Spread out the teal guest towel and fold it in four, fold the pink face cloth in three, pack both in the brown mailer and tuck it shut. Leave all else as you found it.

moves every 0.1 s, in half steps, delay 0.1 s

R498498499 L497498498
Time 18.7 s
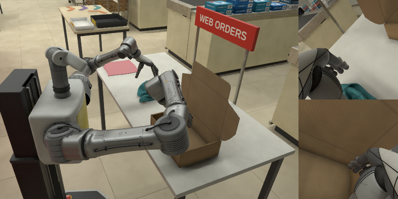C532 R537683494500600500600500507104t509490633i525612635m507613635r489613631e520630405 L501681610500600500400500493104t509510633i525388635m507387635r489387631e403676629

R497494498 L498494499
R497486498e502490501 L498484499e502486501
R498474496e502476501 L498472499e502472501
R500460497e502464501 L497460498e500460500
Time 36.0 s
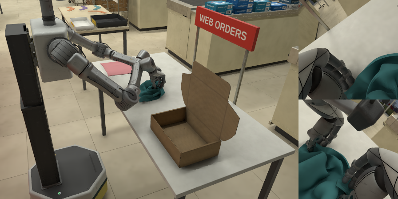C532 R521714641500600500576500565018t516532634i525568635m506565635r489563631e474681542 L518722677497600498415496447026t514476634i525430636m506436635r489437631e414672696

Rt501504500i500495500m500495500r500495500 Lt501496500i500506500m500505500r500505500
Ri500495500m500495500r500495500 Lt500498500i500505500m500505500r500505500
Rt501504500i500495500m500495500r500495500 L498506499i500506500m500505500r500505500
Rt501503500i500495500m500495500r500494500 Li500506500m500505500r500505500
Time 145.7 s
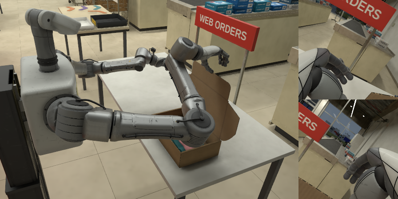C532 R579618514548585522577447535042t514522634i525579635m506580635r489581631e541630415 L547660586567547443435500424041t514478634i525421636m507420635r489420631e411663593

hold
R498500496t500501500m500499500r500498500
R498506496t501504501i500496501m500496501r500495500e501500496
R500518497
R500536500t501504500i500496500m500495500r500496500
R499552502500498500500m500498499
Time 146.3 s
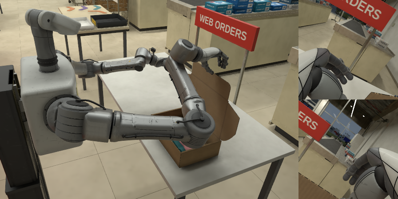C532 R579622515548585522577447535034t514526634i525575636m506576636r489576631e541632414 L547660586567547443435500424041t514478634i525421636m507420635r489420631e411663593

R499558502t501507499i500496499m500497499
R500556500t499500500i500499500m500499500
R500542500t500503500i500498500m500498500
R498526499t500498500i500501500m500500501
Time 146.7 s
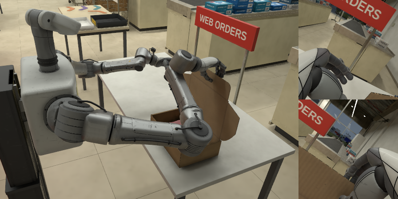C532 R580634516548585522577447536028t515529634i525573635m506573635r489574631e539640413 L547660586567547443435500424041t514478634i525421636m507420635r489420631e411663593

Rt500499500
R498502496m500501500
Ri500501500m500499499e501494498
Rt500503500i500497500m500495499r500497500
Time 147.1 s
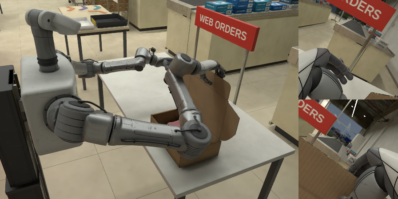C532 R579635516548585522577447536029t515528634i525574635m506573635r489574631e539640413 L547660586567547443435500424041t514478634i525421636m507420635r489420631e411663593

Rt501504500m500495500r500496500
Ri500496500m500496500r500496500
Rt500503500i500496500m500496500r500496500
Rt500502500m500495500r500496500
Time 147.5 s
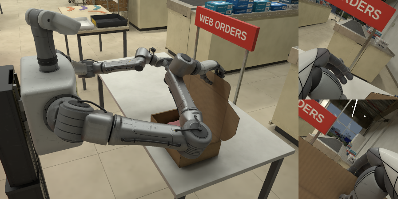C532 R580635516548585522577447535020t516532634i525569635m506568635r489570631e539640412 L547660586567547443435500424041t514478634i525421636m507420635r489420631e411663593

Rt500503500i500496500r500496500
Ri500496500m500495500r500496500
Rt500503500i500496500m500495500r500496500
Rt500503500i500496500m500495500r500496500
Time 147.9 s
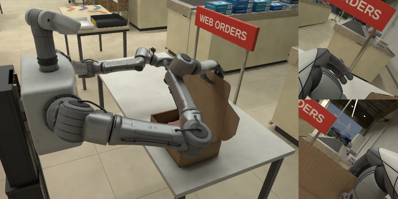C532 R579635516548585522577447535012t516535634i525565635m506561635r489564631e539640412 L547660586567547443435500424041t514478634i525421636m507420635r489420631e411663593

Rt500503500i500496500m500495500r500496500
Rt501504500i500496500m500495500r500496500
Ri500496500r500495500
Rt500502500i500499500m500500499r500494500
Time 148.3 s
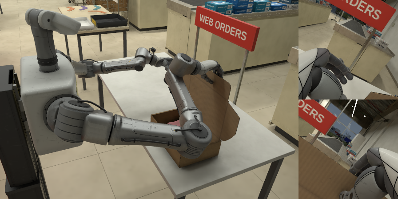C532 R579635516548585522577447535005t516537634i525561636m506556636r489559631e539640412 L547660586567547443435500424041t514478634i525421636m507420635r489420631e411663593

Rt500506498i499498499m500500499
Rt501511496i499496498m500499499r500499499
Rt501511496m500498499r500498499
Rt501511497i500496499m500496499
Rt501510497
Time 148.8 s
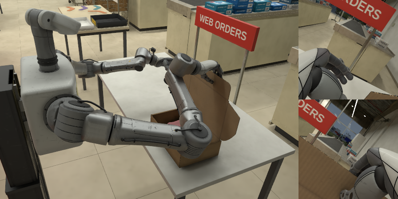C532 R580635516548585522577447536002t517539634i525558634m506556635r489558632e539640412 L547660586567547443435500424041t514478634i525421636m507420635r489420631e411663593

Rt500510497
Rt501511497
Rt501511497
R495498496504500495500t500511497i499498500r500497499
R488500493506500489500t500511496i499498499
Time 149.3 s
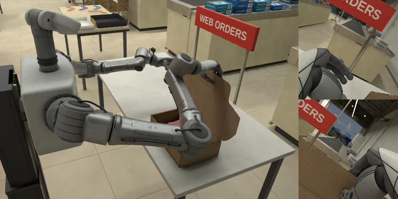C532 R579635515549584523577446535002t517539634i525558635m506556635r489557632e539640412 L547660586567547443435500424041t514478634i525421636m507420635r489420631e411663593

R477504487511500476500t500511496
R466508481517500462500t500511497
R459512478522500452500t500511496e483560464
R454516477525500448500t500511497e480562464
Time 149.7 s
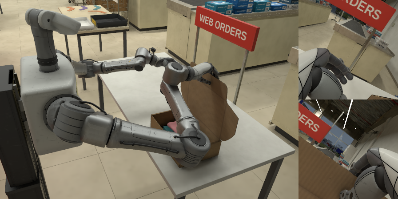C532 R574636513567568531562427529003t517538634i524560635m506556635r489557632e537649407 L547660586567547443435500424041t514478634i525421636m507420635r489420631e411663593

R456522478526500447500t500511497e476562466
R459526478525500446500t500511497e474560472
R460536479525500446500t500511497e474556475
R465546480525500446500t500511496e475550480
